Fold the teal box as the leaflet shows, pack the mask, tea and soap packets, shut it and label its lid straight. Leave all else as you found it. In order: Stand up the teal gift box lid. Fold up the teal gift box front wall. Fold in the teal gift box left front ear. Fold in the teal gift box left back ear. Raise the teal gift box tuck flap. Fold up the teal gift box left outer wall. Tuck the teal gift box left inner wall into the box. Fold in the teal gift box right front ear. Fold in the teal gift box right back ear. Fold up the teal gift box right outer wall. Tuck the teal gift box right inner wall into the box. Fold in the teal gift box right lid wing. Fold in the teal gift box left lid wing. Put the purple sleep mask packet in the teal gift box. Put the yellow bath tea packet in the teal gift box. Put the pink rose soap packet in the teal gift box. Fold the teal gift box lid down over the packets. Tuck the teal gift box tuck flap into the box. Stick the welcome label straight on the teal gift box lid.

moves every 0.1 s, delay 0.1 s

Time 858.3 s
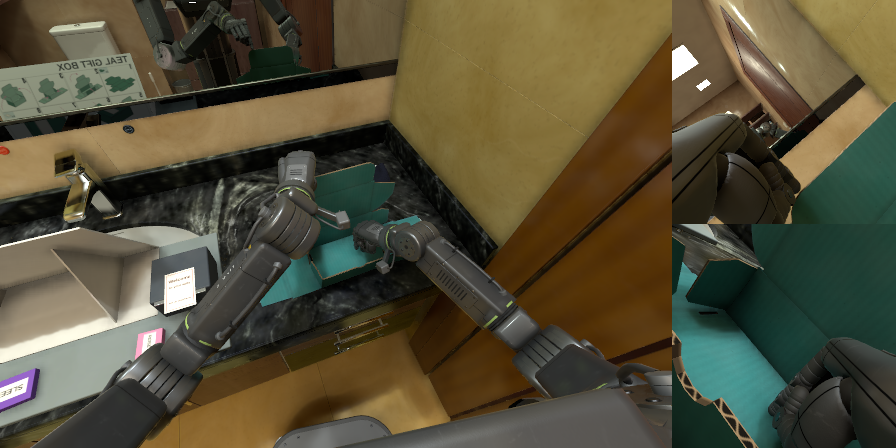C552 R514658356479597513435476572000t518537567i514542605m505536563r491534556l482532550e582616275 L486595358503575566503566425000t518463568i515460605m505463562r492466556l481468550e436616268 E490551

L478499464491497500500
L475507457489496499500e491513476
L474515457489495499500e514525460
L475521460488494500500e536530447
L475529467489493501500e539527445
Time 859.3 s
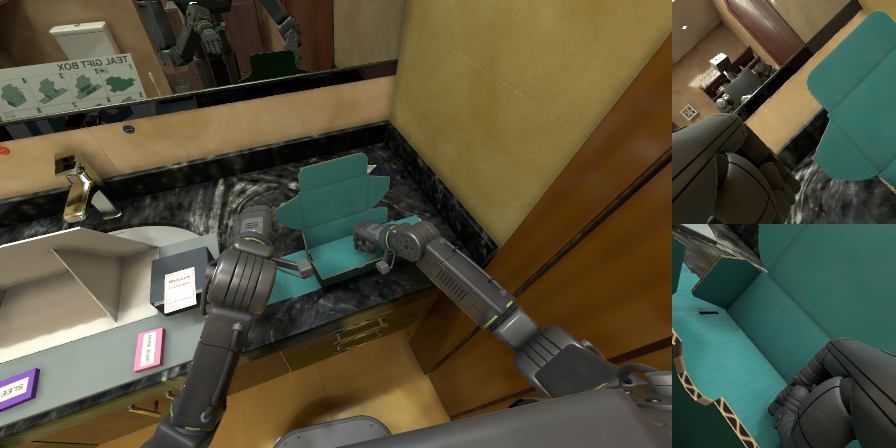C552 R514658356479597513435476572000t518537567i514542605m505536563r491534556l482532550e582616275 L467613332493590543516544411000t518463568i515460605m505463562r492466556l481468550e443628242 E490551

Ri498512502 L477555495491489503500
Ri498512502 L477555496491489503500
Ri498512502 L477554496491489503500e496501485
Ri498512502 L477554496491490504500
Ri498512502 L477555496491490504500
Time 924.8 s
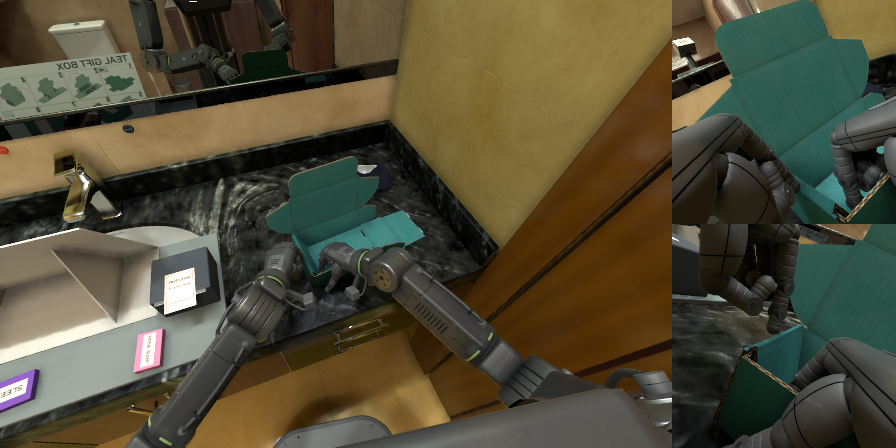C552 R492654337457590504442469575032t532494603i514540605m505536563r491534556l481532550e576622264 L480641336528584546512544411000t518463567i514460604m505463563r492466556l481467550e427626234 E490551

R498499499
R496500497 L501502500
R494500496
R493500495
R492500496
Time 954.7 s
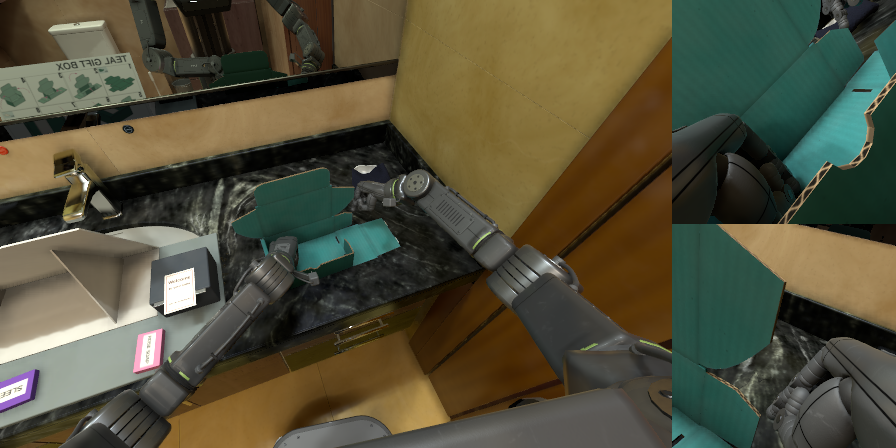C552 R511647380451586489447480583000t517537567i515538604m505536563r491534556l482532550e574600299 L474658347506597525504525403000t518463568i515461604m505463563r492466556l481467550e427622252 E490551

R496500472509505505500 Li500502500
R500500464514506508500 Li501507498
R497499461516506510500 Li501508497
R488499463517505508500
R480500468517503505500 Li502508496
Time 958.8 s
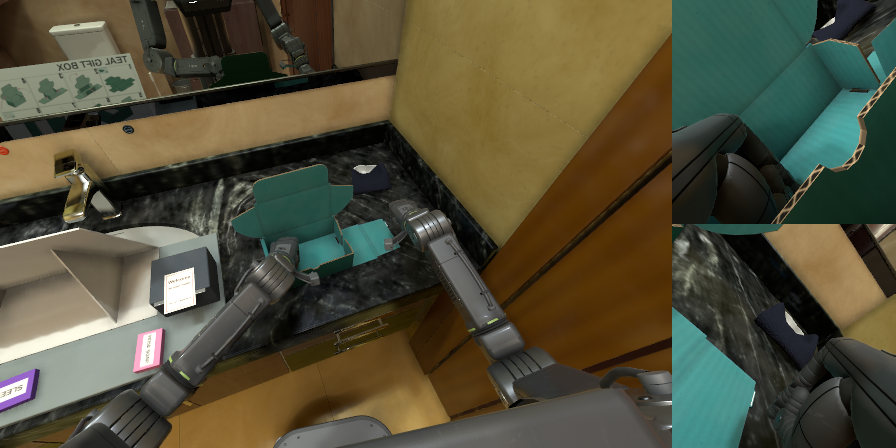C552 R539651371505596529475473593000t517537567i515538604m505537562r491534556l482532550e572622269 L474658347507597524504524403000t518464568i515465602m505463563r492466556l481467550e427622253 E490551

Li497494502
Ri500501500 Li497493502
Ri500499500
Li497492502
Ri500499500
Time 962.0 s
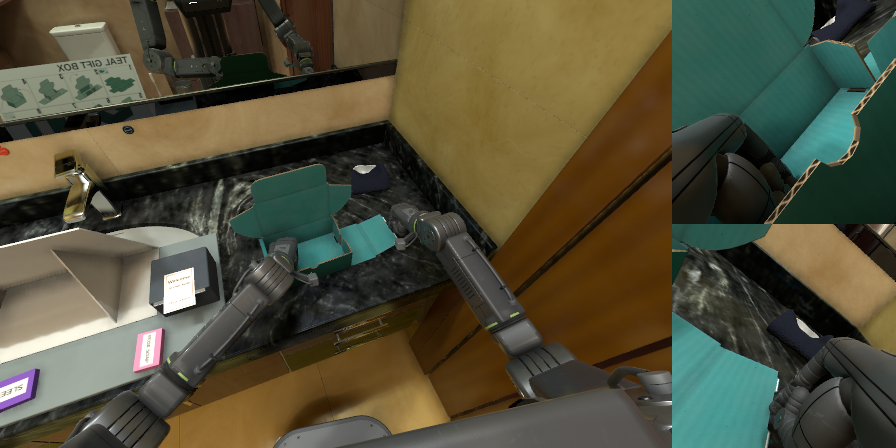C552 R537653370481596522472473592000t517537567i514543605m505537562r491534556l482532550e578620270 L473658347506597524504524403000t518463568i515460603m505463563r492466556l481467550e426622253 E490551

R485483495496496510500 Li494482504
Ri501496499 Li494483504
Ri501494498 Li494484504
Li495486503
Ri501492497 L498512502i495487503
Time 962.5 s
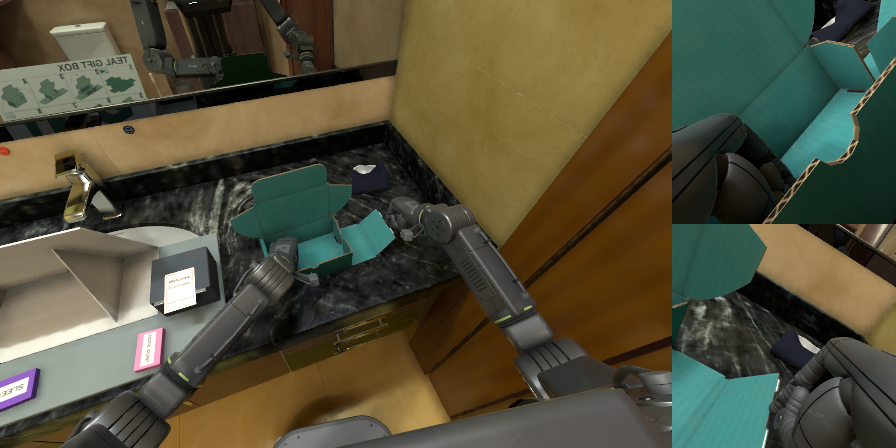C552 R534646369470594518472473592000t517537567i514544606m505537562r491534556l482532550e581618271 L474658347506597524504524403000t518463568i515460604m505463563r492466556l481467550e427622253 E490551

Li495488503
Ri501493497 Li496489504
R496503500i502491497 Li496490503
R501500502499501498500
R507499504500503495500 Li496491503
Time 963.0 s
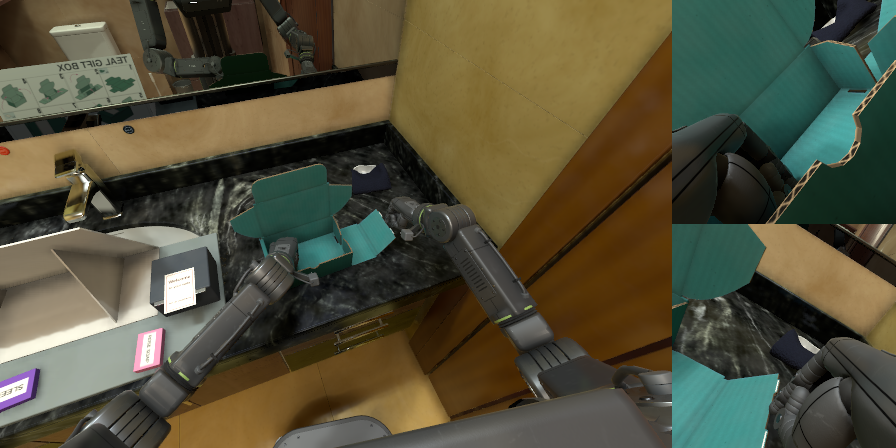C552 R534646369470594518472473592000t517537567i514543605m505537562r491534556l482532550e581618271 L474658347506597524504524403000t518463568i515461603m505463563r492466556l481467550e427622253 E490551

R512502506501505493500 Li497493503
R516507507502506492500i499500500 Li496491503
R515516507502506492500i499501500 Li497491503
R512522506502506493500i499502501 Li497492502
R507526504
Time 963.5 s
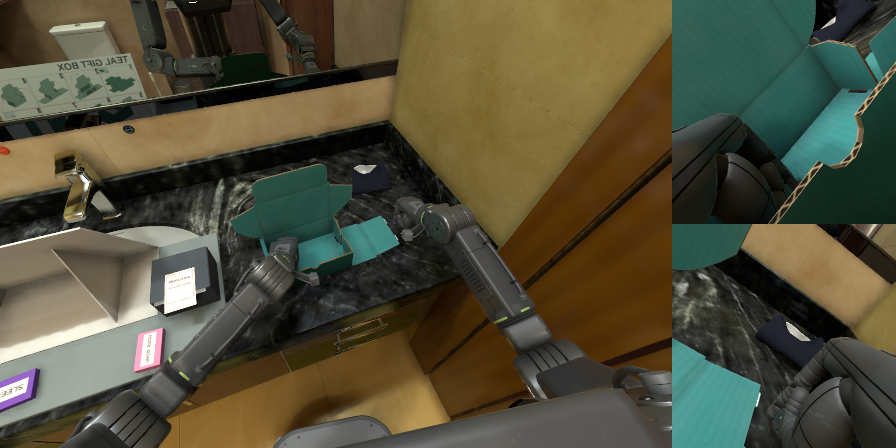C552 R540649371480596522476474593000t517537567i515537604m505537562r491534556l482532550e581618271 L474658347507597524504524403000t518463568i515462603m505463563r492466556l481467550e427622253 E490551

R502526502 Li498496502
R500519501 Li497493503
Ri500501501 Li499498501
Li499498501
Ri500502501 Li499499501
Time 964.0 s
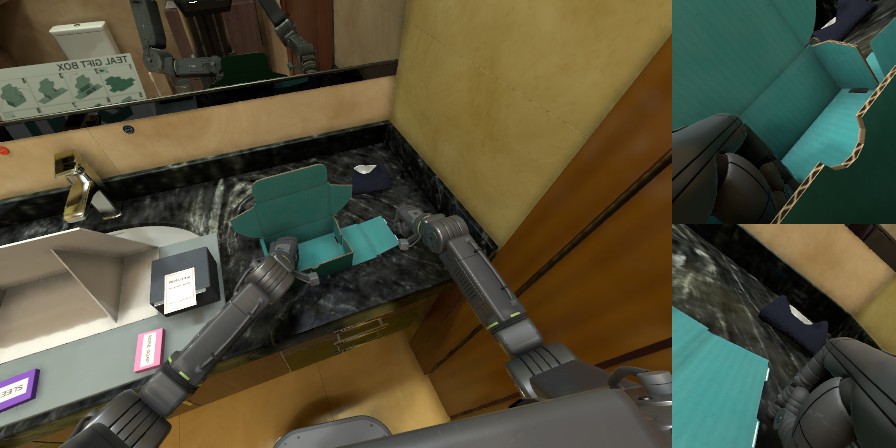C552 R541657371483596523478474594000t517537567i515539604m505537562r491534556l482532550e579620270 L474658347507597524504524403000t518463568i515463603m505463563r492466556l481467550e427622253 E490551

Li499500501
Li499501500
Li499499500
Li499497500
R500500500 Li498496501
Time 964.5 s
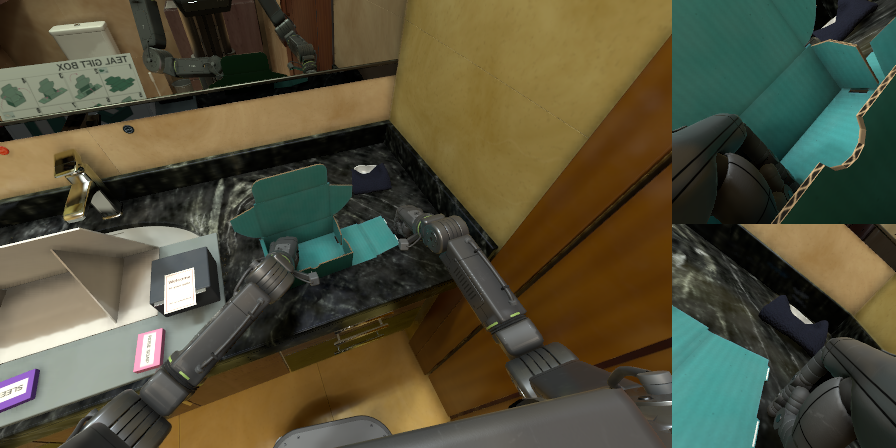C552 R541657371483596523478474594000t517537567i515541605m505537562r491534556l482532550e579620270 L474658347507597524504524403000t518464568i515465603m505463563r492466556l481467550e427622253 E490551

Li498494501
Li498494501
Li498493502
hold
Li497492502
hold
R497502501 Li497492502
R493504501 Li497491502
R490502500500499501500
R489498499499498503500 Li497490503
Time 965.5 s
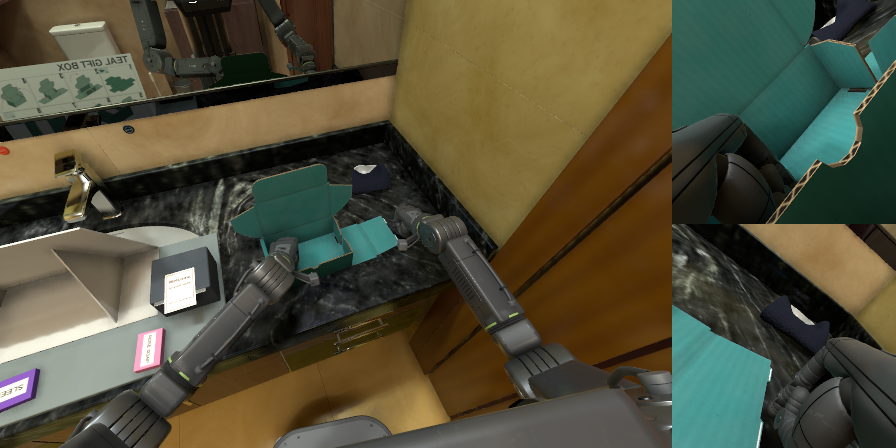C552 R540657371483596523477474594000t517537567i515541605m505537562r491534556l482532550e578620270 L474658347507597524504524403000t518464568i515464603m505463563r492466556l481467550e427622253 E490551

R490493498499498505500
R491488498498498506500
R490485497498498506500 Li497493502
R487483496498497506500i500498499 Li497492502
R485485495498497507500
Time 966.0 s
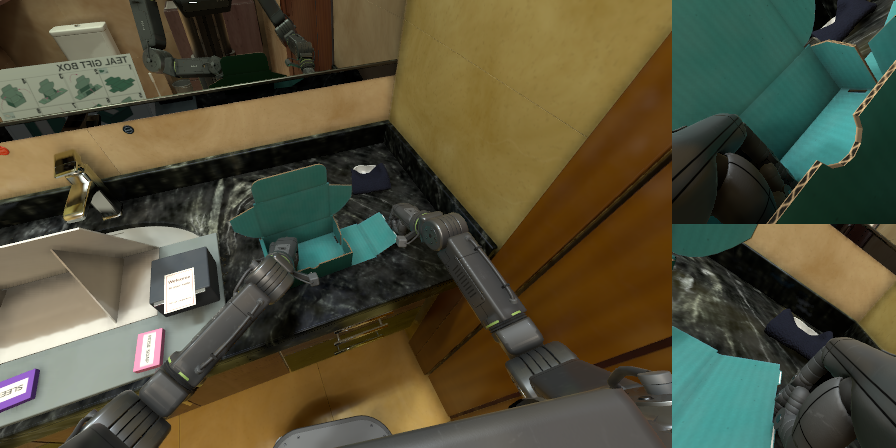C552 R536653370476595521477474594000t517537567i514542605m505537562r491534556l482532550e578619270 L474658347506597524504524403000t518464568i515463603m505463563r492466556l481467550e427622253 E490551

R484490495498495509500 Li497490503
R483500494497494510500i499500500 Li496488503
R482512494496492511500i500501501
R481522494496492510500 Li497490503
R480529494497493507500t501499501i500497499 Li497490503
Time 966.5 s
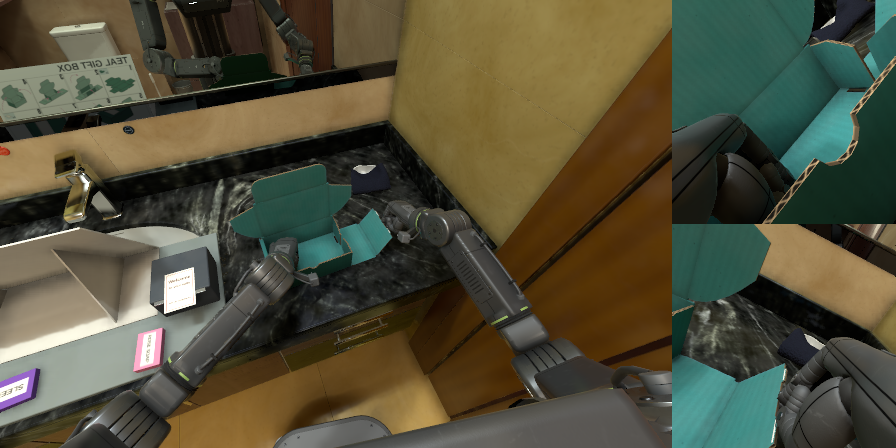C552 R531649369462591516473473593000t517539567i514544606m505537562r491534556l482532550e580618272 L473658347506597524504524403000t518464568i515462604m505463563r492466556l481467550e426622254 E490551

R477534493498494504500i501494498 Li497490502
R483519498500496502500
R489511497500497501500i500501500 Li496488503
R493506498500498500500i500501500 Li497489503
Rt499500500 Li496488503
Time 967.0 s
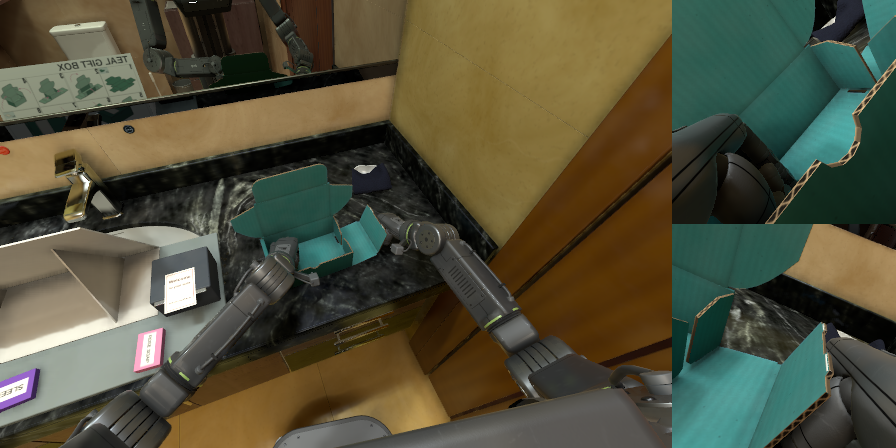C552 R524658365456589510468474591000t518537567i515538604m505537562r491534556l482532550e578619272 L474658347507597524504524403000t518463568i515462604m505463563r492466556l481467550e427622253 E490551

Li496487503
R499501501
Ri500502501
R499500501500499500500i499502501 Li496486503
R498493501499495503500i499503501
R497485502497490505500i499503501
R494479501497488507500i499503501 Li496486503
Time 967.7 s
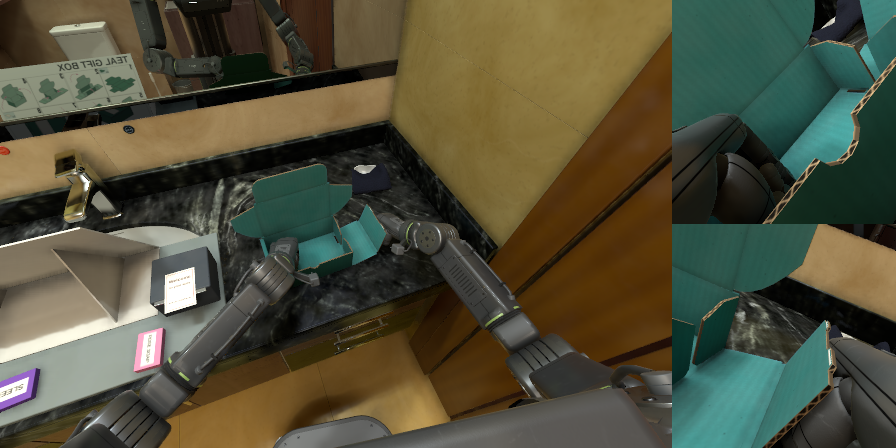C552 R523657365454589508465474590000t517537567i515540604m505537562r491534556l482532550e579618273 L474658347507597524504524403000t518463568i515462604m505463563r492466556l481467550e427622253 E490551

R492477500497488506500
R488478498498490504500i500501500 Li496485503
R486479497499492502500
R483482495499494501500
R481484494499495501500i500499500
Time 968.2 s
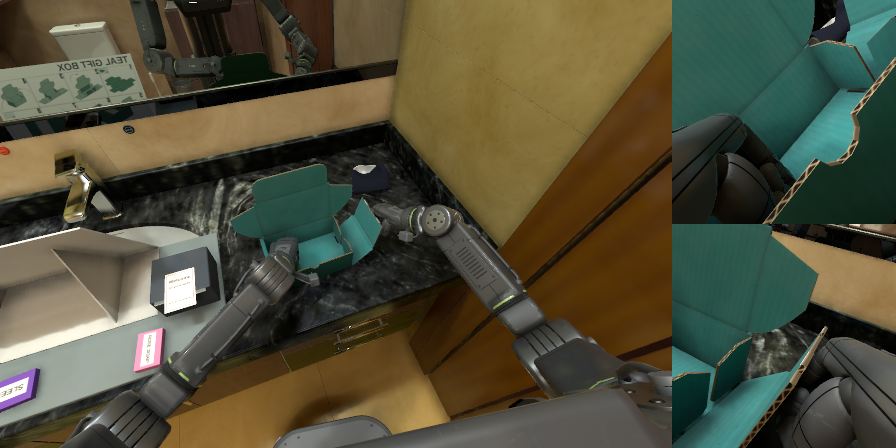C552 R519648363448585498453474584000t517537567i514541605m505537562r491534556l482532550e581615277 L474658347507597524504524403000t518463568i515462604m505463563r492466556l481467550e427622253 E490551

R479486493500496500500 Li496484503
R478488493500497500500i500498499
R477490492500498500500i500499500
R478492492 Li496483504
R484495495i500501501
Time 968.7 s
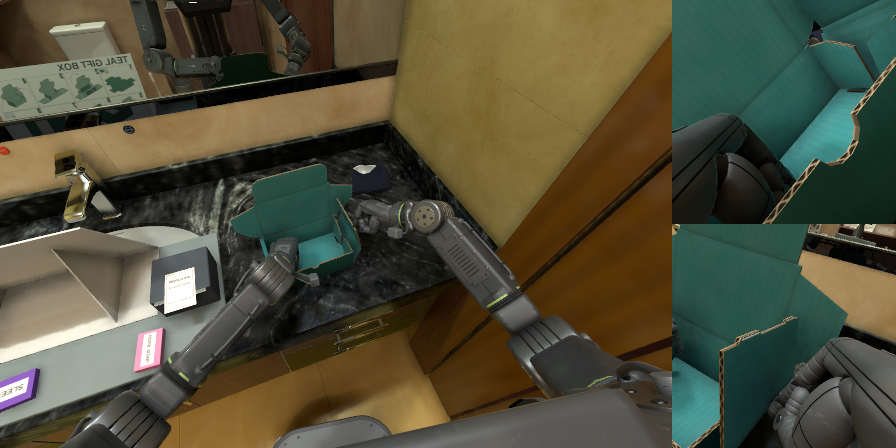C552 R511642360448585495449474582000t517537567i514540605m505537562r491534556l482532550e580615278 L474658347507597524504524403000t518463568i515462604m505463563r492466556l481467550e427622253 E490551

Ri500499500
R496500501 Li495482503
hold
hold
Li495482503
Li495481503
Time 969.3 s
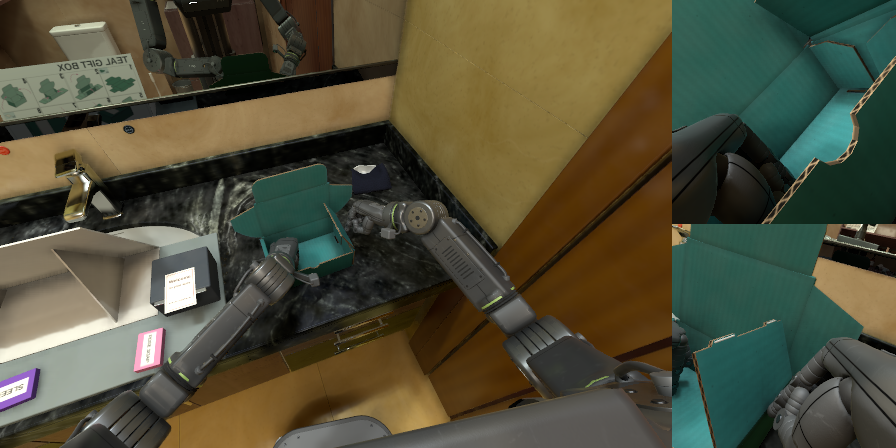C552 R507640358448585495449474582000t517537567i514540605m505537562r491534556l482532550e579616279 L474658347507597524504524403000t518463568i515461604m505463563r492466556l481467550e427622253 E490551

hold
R499502502i500501500
hold
R499502503
Ri500502501 Li495481503
R499502502i499503501
Ri499502501 Li495480503
Ri500499500
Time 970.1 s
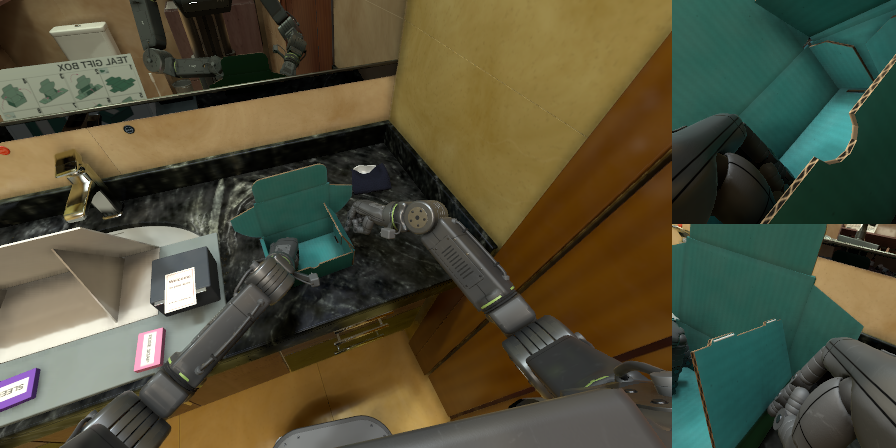C552 R507641359448585495449474582000t517537567i514541605m505537562r491534556l482532550e579616279 L474658347507597524504524403000t518463568i515461604m505463563r492466556l481467550e427622253 E490551

R499500501503500499500
R500497499509501498500i500498499
R500494497515502497500
R499492495519503497500i500498499
R496491494520503497500i500499500 Li495481503
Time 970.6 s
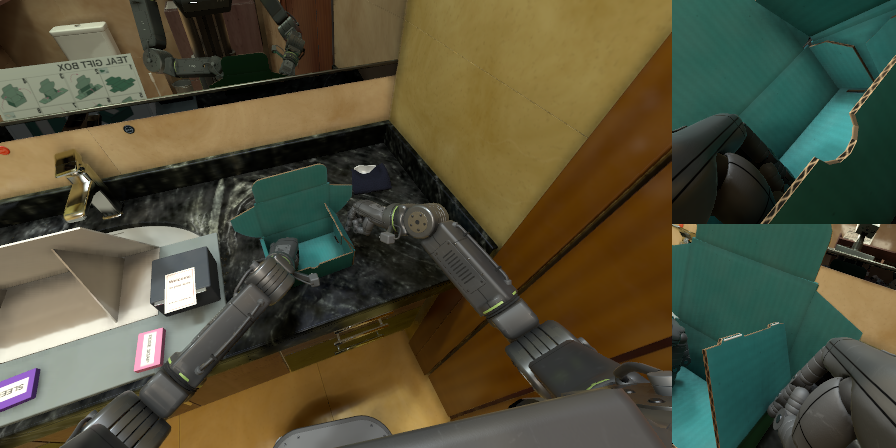C552 R508640358450586503449467580000t517537567i515540604m505537562r491534556l482532550e580616276 L474658347507597524504524403000t518463568i515461604m505463563r492466556l481467550e427622253 E490551

R493491494520504498500
R489493494517504499500i500499500
R485498494513504500500i500501500
R484504494509503500500 Li496482503
R485511495
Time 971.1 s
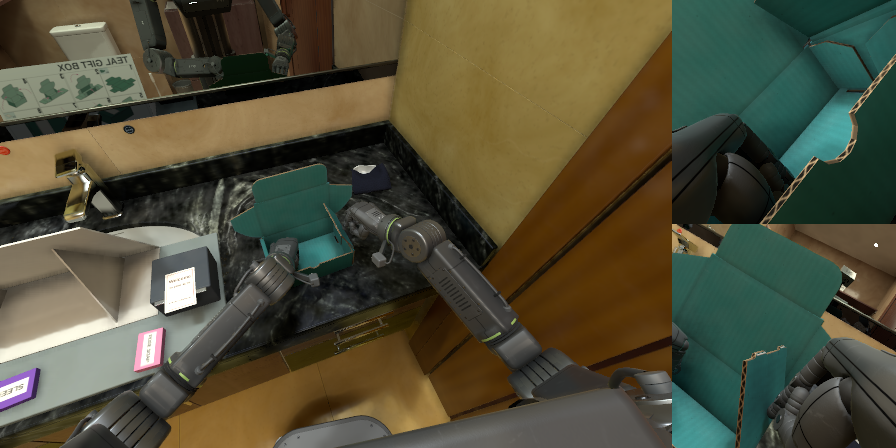C552 R505636356453583529453448571000t517537567i515538604m505537562r491534556l482532550e578621267 L474658347507597524504524403000t518463568i515461604m505463563r492466556l481467550e427622253 E490551

R488513497
hold
Li496483503
hold
R498504502
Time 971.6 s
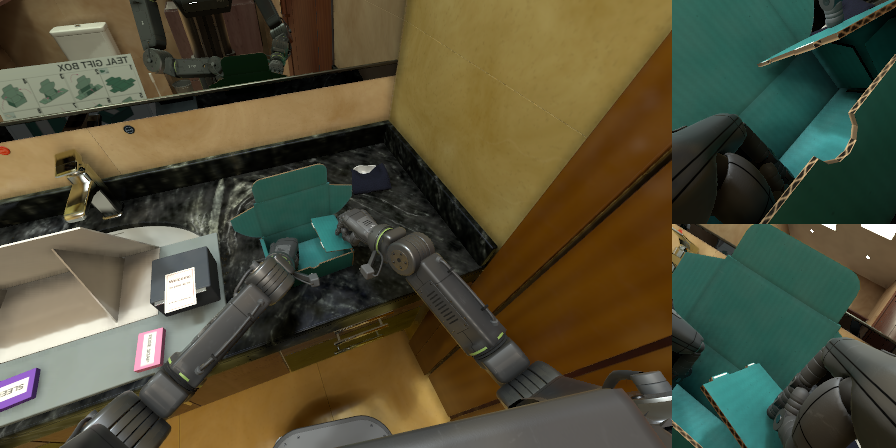C552 R501638354453582534454445569000t517537567i515538604m505537562r491534556l482532550e575623264 L474658347507597524504524403000t518463568i515461604m505463563r492466556l481467550e427622253 E490551

Ri499502501
hold
Ri499503501 Li496484503
Ri499503501
R499504503498498500500 L498502502498499499500
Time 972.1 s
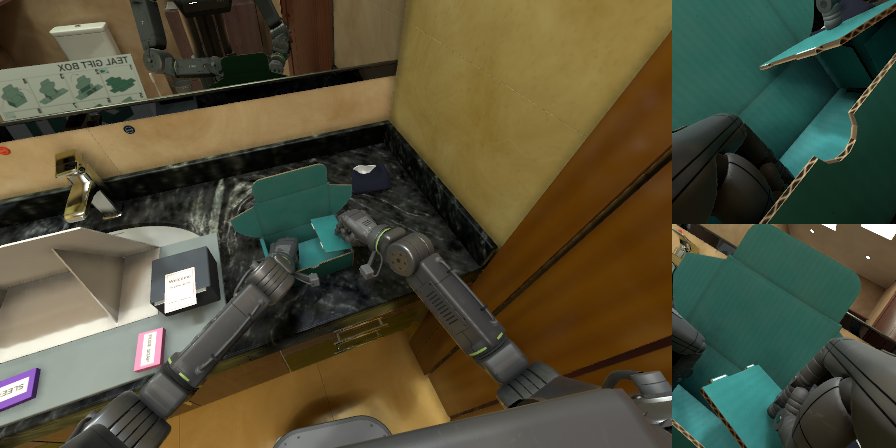C552 R501638354453582534454445569000t517537567i515539604m505537562r491534556l482532550e574623264 L474658347507597525504524403000t518463568i515460604m505463563r492466556l481467550e427622253 E490551

R499504503496497500500 L499484502499499495500
R500504504495495501500 L502465502499499491500
R500503502495495501500 L506449500500499489500i499498500
R502502500495494501500 L511446497500499488500i501506499e495494509
R502501500495494500500 L517448497500500488500i501508498
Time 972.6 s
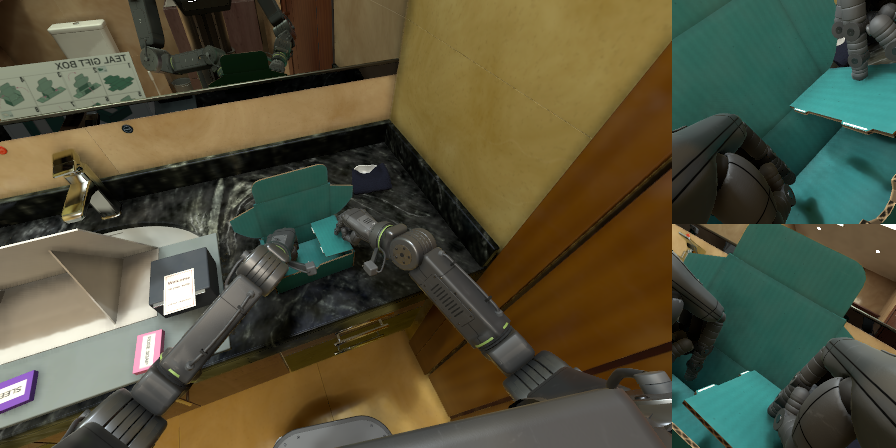C552 R501639353451583527451448570000t517537567i514540605m505537562r491534556l482532550e578621265 L476646346516596523508522403000t518463568i513451607m505463563r492466556l481467550e426621252 E490551

R502502501494494500500 L525458501500500489500i501507498
R501502502494494500500 L533472506500499490500
R502502502494494501500 L536489509500499492500i500503499e519497518
R502502502495494501500 L533502509501499494500e515496516
R502502501496495500500 L525512507e511497510
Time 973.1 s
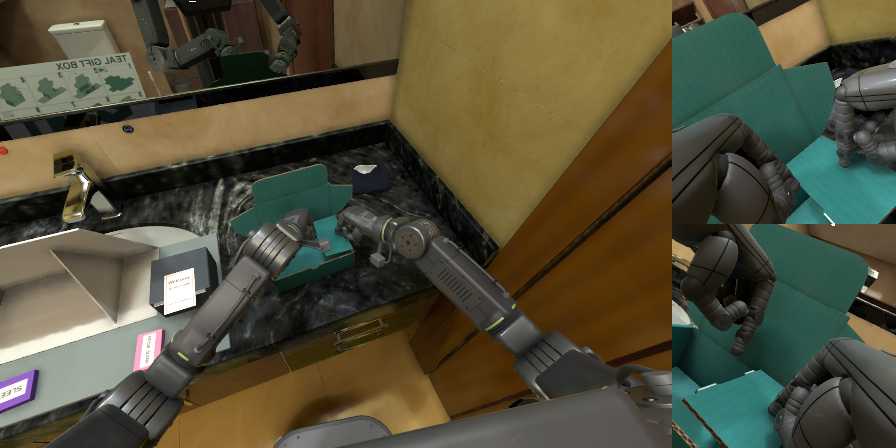C552 R501639354448584517445452569000t517537567i514542605m505537562r491534556l482532550e581617272 L488633348529593524512521403000t518463568i514459605m505463563r492466556l481467550e431620258 E490551

R501502500497497500500i500499500 L515517505i500501500
L507519502
L502519500i500500501
L501518499
Ri500498499 L502517500
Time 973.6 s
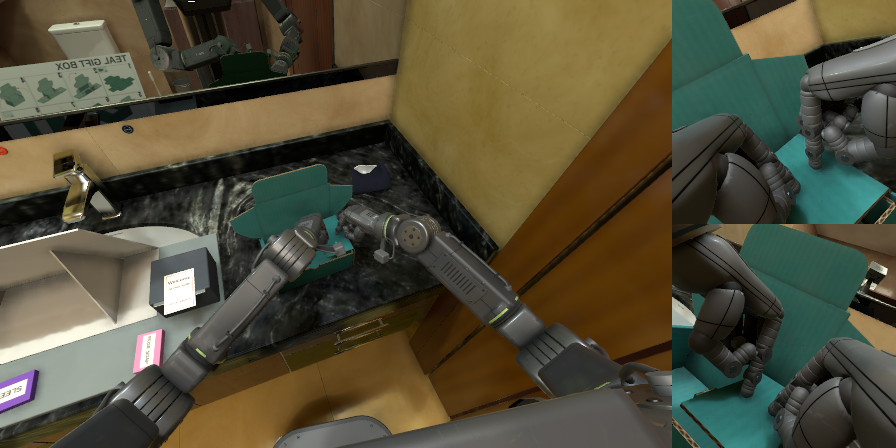C552 R502640354447584512443454568000t517537567i514542605m505537562r491534556l482532550e583615274 L493640350531592525513521403000t518463568i515460604m505463563r492466556l481467550e434620260 E490551

L502513500
L501508499
L500504499
hold
hold
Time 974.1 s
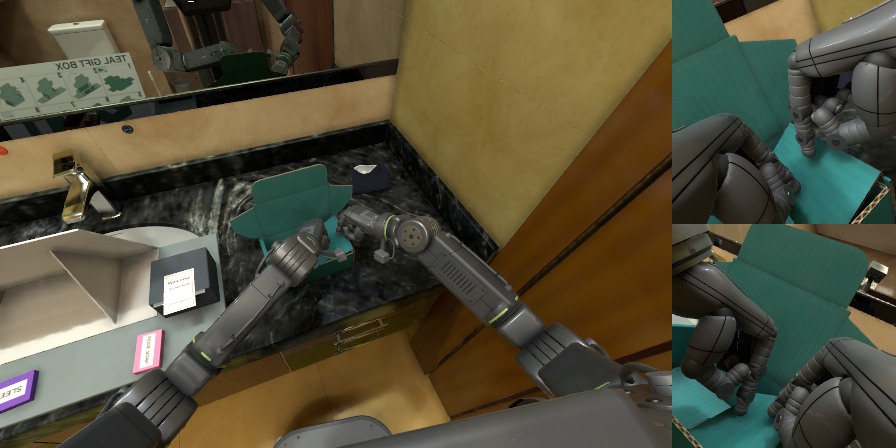C552 R502640354447584512443454568000t517537567i515540604m505537562r491534556l482532550e583615274 L494644350531592525513522403000t518463568i515460604m505463563r492466556l481467550e435620259 E490551

Li499498500
hold
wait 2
R500498497
hold
R500498497
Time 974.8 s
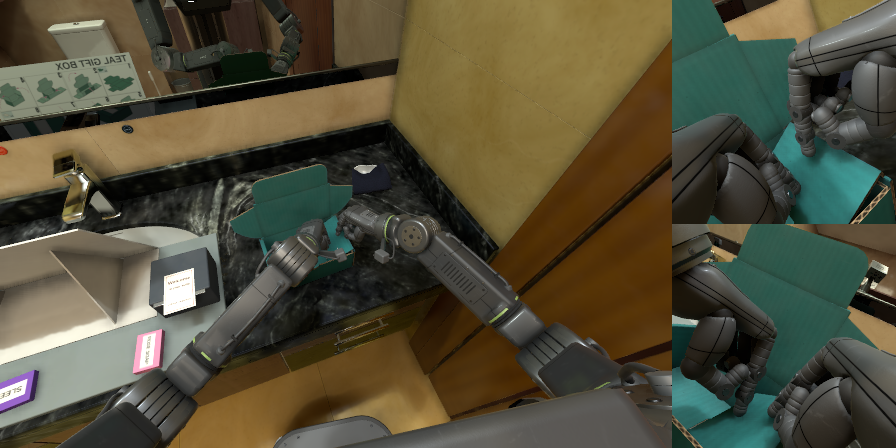C552 R502640353447584512443454568000t517537567i515540604m505537562r491534556l482532550e583615274 L494644350531592525513521403000t518463568i515461604m505463563r492466556l481467550e435620259 E490551

hold
hold
R505495501
R511492504
R518493507
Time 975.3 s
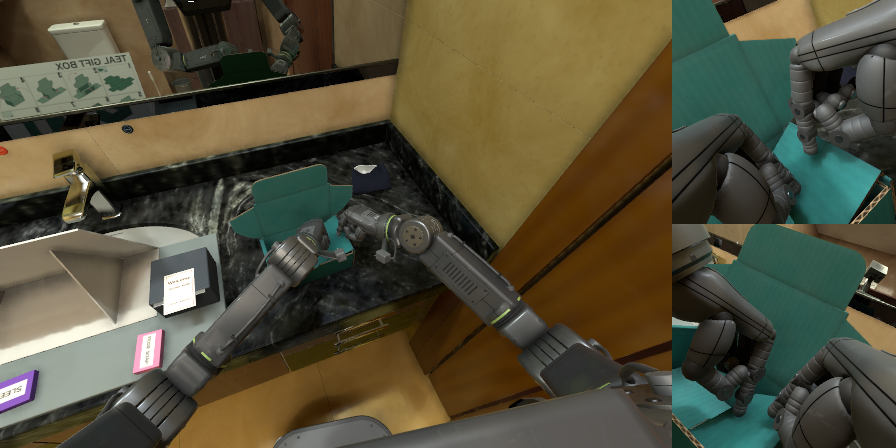C552 R503639353447584512443455568000t517537567i515540604m505537562r491534556l482532550e584615273 L494644350531592525513521403000t518463568i515461604m505463563r492466556l481467550e435620259 E490551

R521498508
R517505507 Li499497501
R509510503
R500511499 Li499495501
R494508496
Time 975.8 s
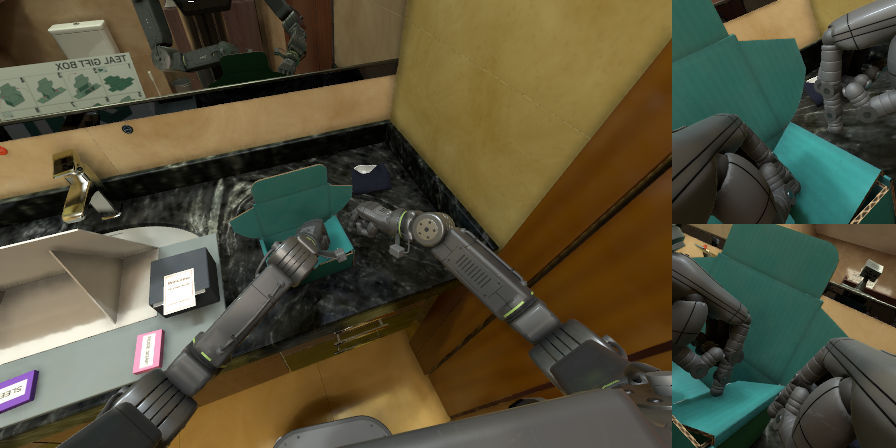C552 R509640356447584512443454568000t517537567i515540604m505537562r491534556l482532550e587613274 L494644350531592525513521403000t518463568i514460605m505463563r492466556l481467550e435620259 E490551

R493504497
Li499495501
Ri499503501
R499500499
hold
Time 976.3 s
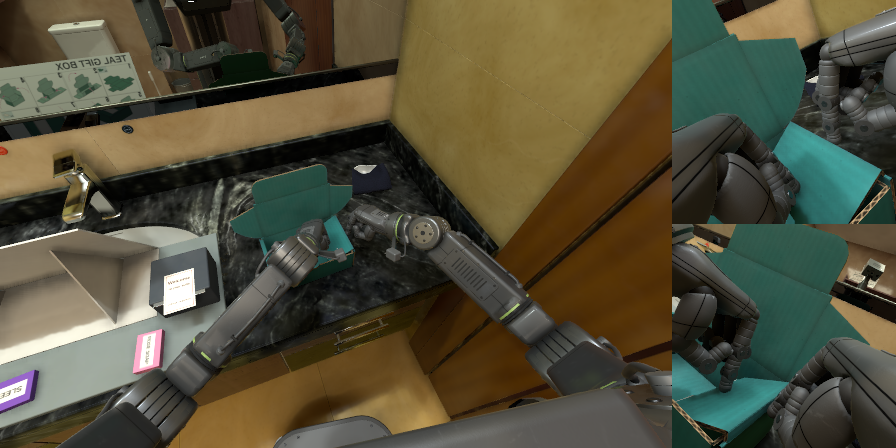C552 R508641356447584512443454568000t517537567i515539604m505537562r491534556l482532550e586614274 L494645350531592525513521403000t518463568i514460605m505463563r492466556l481467550e435620259 E490551

hold
R498500499 L500507500
R498501498 L501514500
L504518501500499499500i499495501
R498501498i500502501 L506517502500500498500i499495501
R498501499 L505511502i499495501
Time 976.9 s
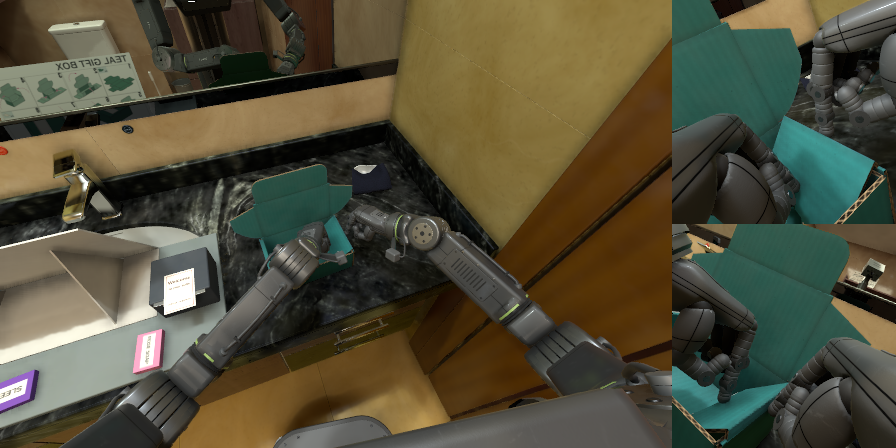C552 R508642356447584512443454568000t517537567i514541605m505537562r491534556l482532550e586614274 L495648350531592525513521403000t518463568i514459605m505463563r492466556l481467550e436621258 E490551

Ri500501500 L503505501i499495501
Ri500498499 Li499495501
Ri500498499 Li499494501
Ri500497499
hold
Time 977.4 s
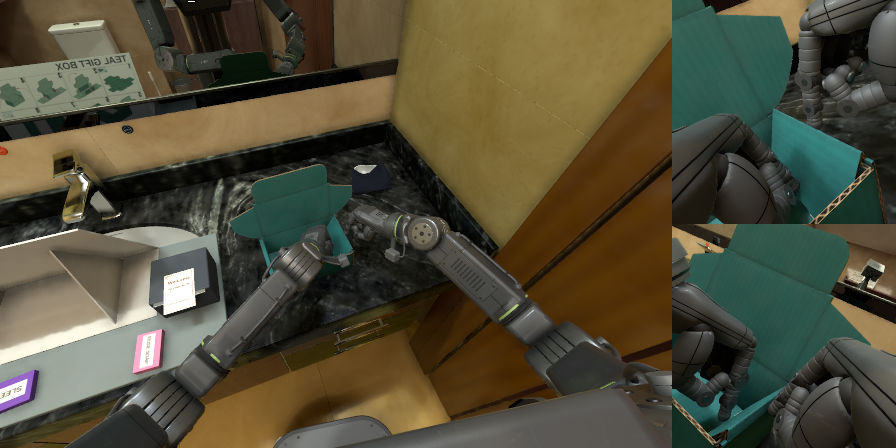C552 R507642356447584512443454568000t517537567i514541605m505537562r491534556l482532550e585614274 L496651351533591524513521403000t518463568i514458605m505463563r492466556l481467550e438621258 E490551

hold
hold
Ri501497499
L499499500
Ri501496498
Ri501495498
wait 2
Ri500495498 L503503500500500499500
R498501497i501494497 L506507501500500498500
R497501497i501493497 L508508503
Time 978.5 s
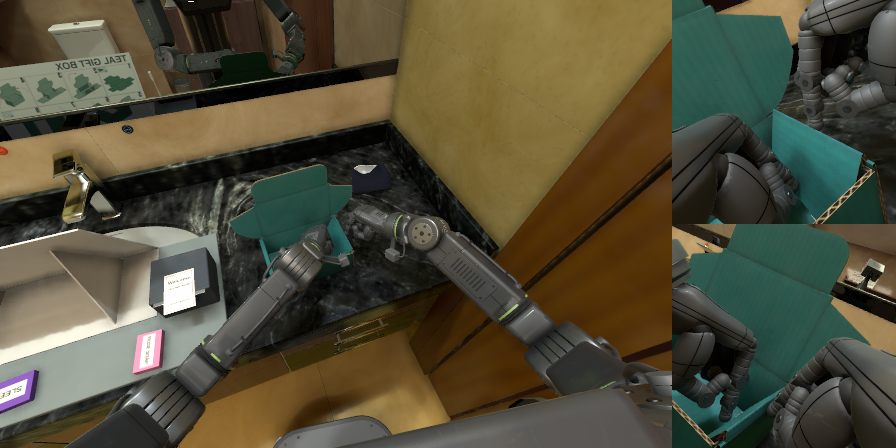C552 R507641356447584512443454568000t517537567i515539604m505537562r491534556l482532550e586614274 L497651351533591524513521403000t518463568i514457605m505463563r492466556l481467550e438621258 E490551

L509507503500500498500
R497502497 L509505503501501498500
R497502497i501493497 L510504503
R496502497i501493497 L509503503
L509503502500500499500
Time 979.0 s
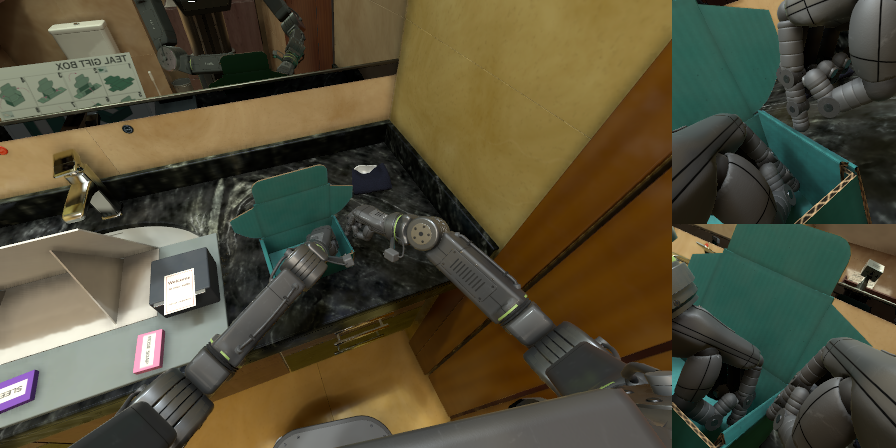C552 R507641356447584512443454568000t517537567i515537603m505537562r491534556l482532550e585614274 L500654353535590525513521403000t518463568i514458605m505463563r492466556l481467550e441621259 E490551

Ri501494497 L507502501
Li499493501
hold
Ri500497499 Li499492502
Ri500498499 Li499491502
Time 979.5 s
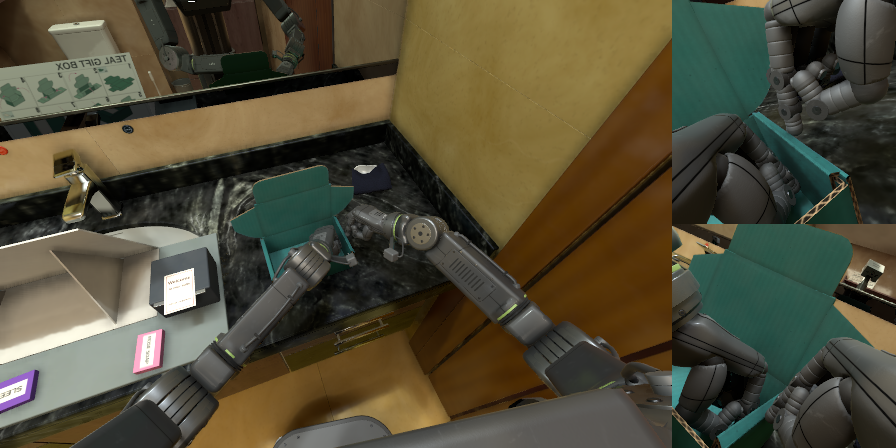C552 R507641356447584513443454568000t517537567i516534602m505537562r491534556l482532550e585614274 L501654353536590525514521403000t518463568i514460605m505463563r492466556l481467550e443621260 E490551

hold
R498501497 L502501500500501500500
R501499497500501500500i500500499 L501502499500502500500i499491502
R501496497500502500500 L500502498i498490502
R499492496i500500499 L500502498
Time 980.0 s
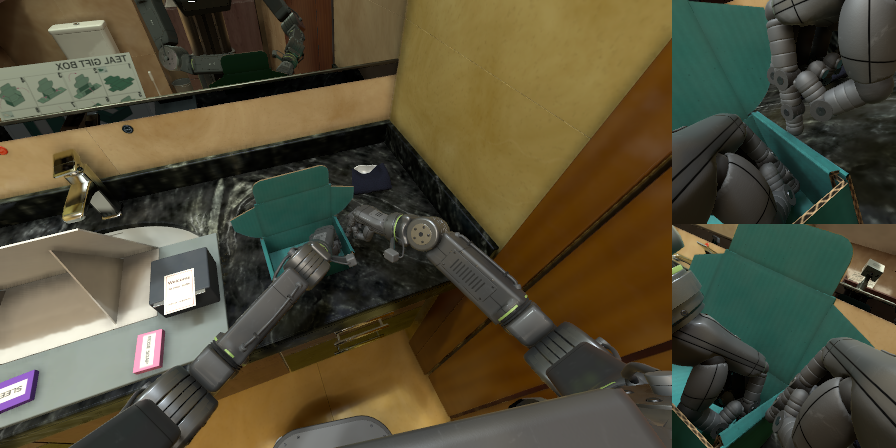C552 R507641355447584513443454569000t517536568i515534602m505537562r491534556l482532550e586614274 L501654353536590524513521403000t518463568i514459605m505463563r492466556l481467550e442621260 E490551

R495492496i499504501 L500501498500501500500
R493497495 L500501499
R493503496i499504502 L500501499
R494507497i499504502
R495510497i499504502 L502501500i499495500
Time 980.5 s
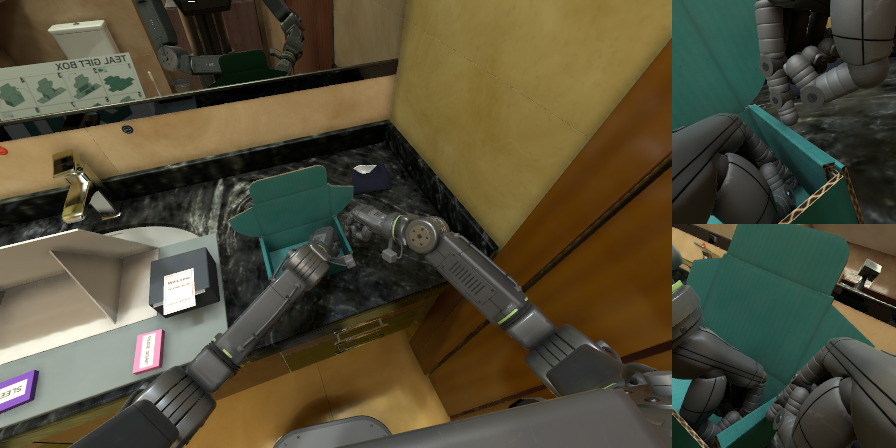C552 R506640354448584513444454569000t517537567i516534601m505537562r491534556l482532550e585614273 L501655353536590524512521403000t518463568i514455606m505463563r492466556l481467550e441621260 E490551

R496511497i499503502 L503500500i499496500
R496510497i499503502
R496508497i499503502 Li499496501
Ri499504502
Li500497500
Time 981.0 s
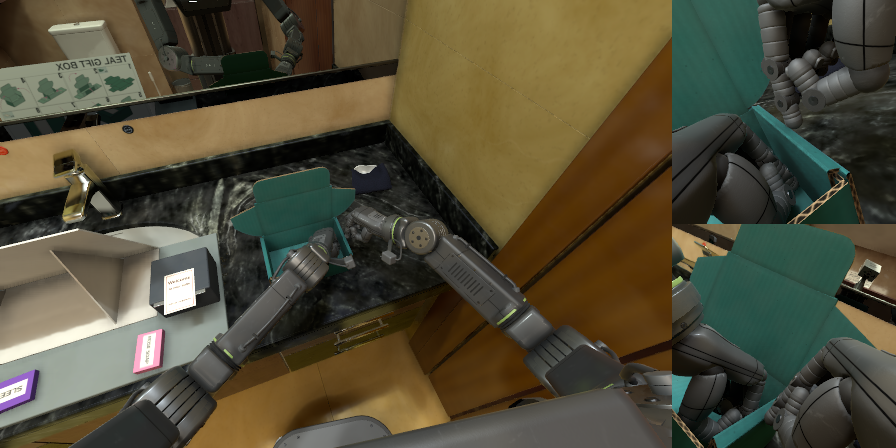C552 R506641355447584514445454569000t517537567i516531600m505537562r491534556l482532550e585615273 L501656353535591524512521403000t518463568i514456606m505463563r492466556l481467550e442621260 E490551

Li500497500
Ri499505502 Li500498500
hold
R496511497
R497513497 L504498500i500498500
R497514497 Li500498500
Li500499500
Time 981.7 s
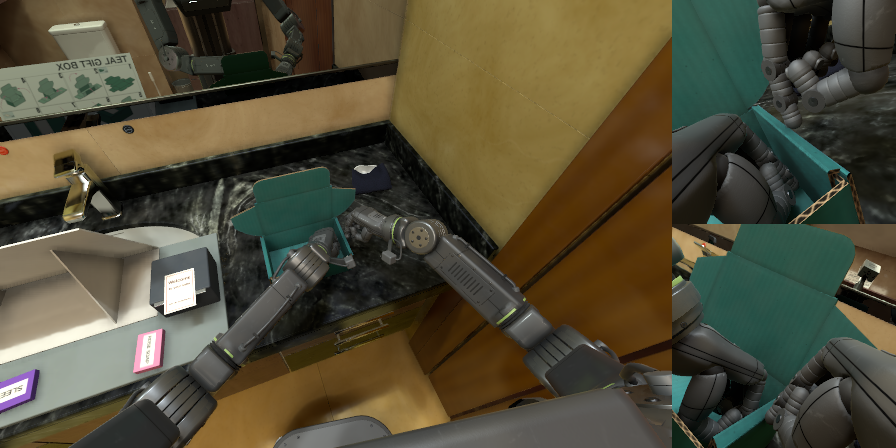C552 R506641355447584514445453569000t517537567i516532600m505537562r491534556l482532550e585615274 L501656354535591524512521403000t518463568i514457605m505463563r492466556l481467550e442621260 E490551

Ri499504502
Ri499503502
hold
Li500499500
Ri499502502
R497516497 L503499500
L502499499
R497517497
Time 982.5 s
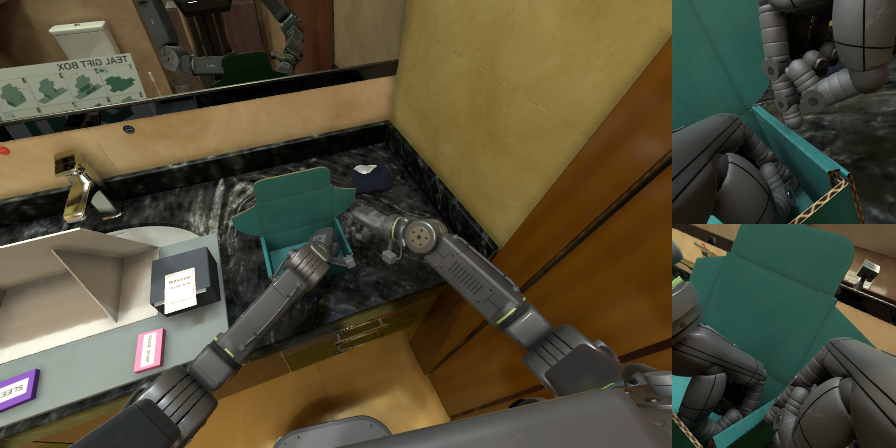C552 R506641356447583514445453569000t517537567i516531600m505537562r491534556l482532550e585615274 L501656354535590524512521403000t518463568i514457605m505463563r492466556l481467550e442621261 E490551

hold
Ri499503501
L502500501i500499499
Ri499504501
hold
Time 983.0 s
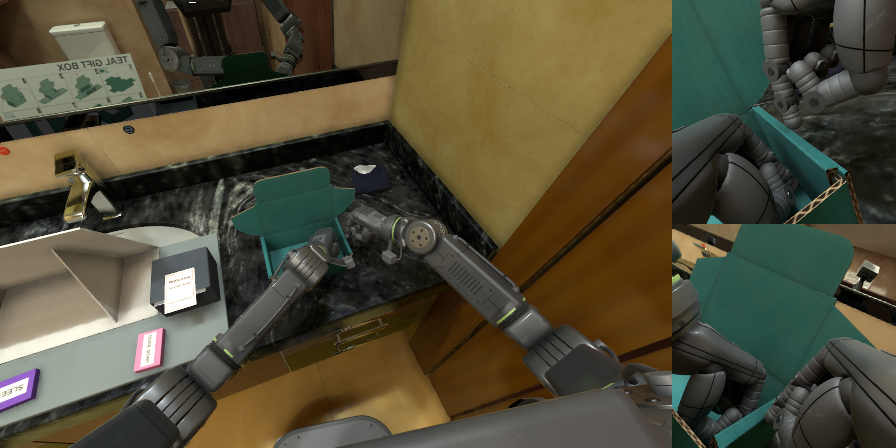C552 R506641356447583514445453569000t517537567i516532600m505537562r491534556l482532550e585615274 L501656354536590524512521403000t518463568i514457605m505463563r492466556l481467550e442621261 E490551

R497514498i499503502
R498511498i499504503
R499508498i499503502
R500506499i500501501 L501501500i500499500
R500503499
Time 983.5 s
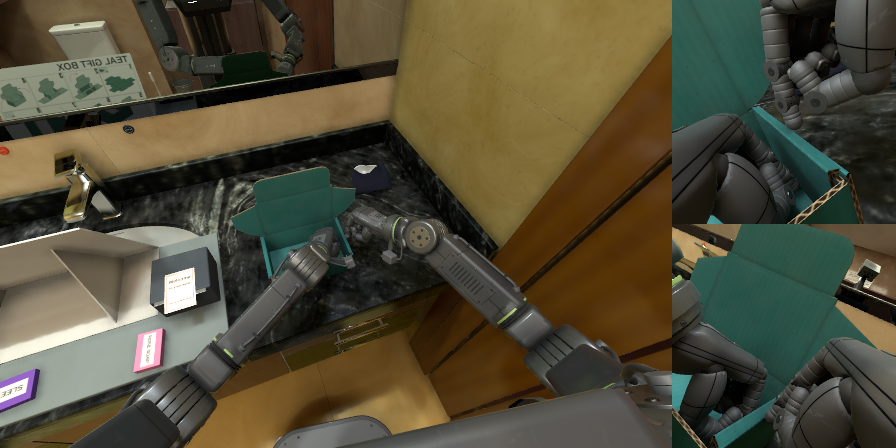C552 R506641355447584513445454569000t517537567i516533601m505537562r491534556l482532550e585615274 L501656354536590524512521403000t518463568i514458605m505463563r492466556l481467550e442621261 E490551

R501501499 Li500498500
R501500499 Li500497500
hold
Li499496501
Li499495501
